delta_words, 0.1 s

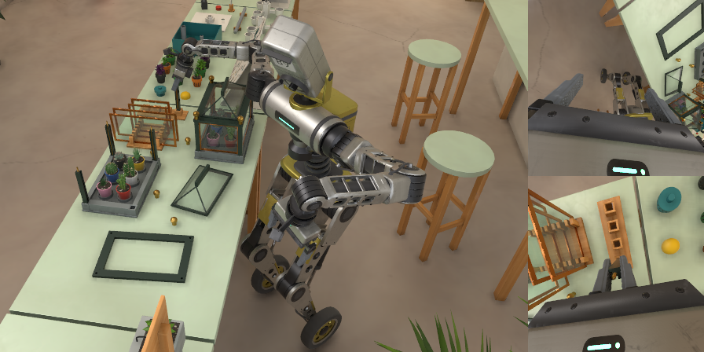R -340 1165 1903, -37 93 5, 13 0 99, 16. L 89 933 829, -16 97 20, -59 -26 77, 110. Base. Camera 1315, 2 66 75, 100 -4 0

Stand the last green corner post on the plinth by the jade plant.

R right 1 up 7 near 1 tipaway 0 close 16
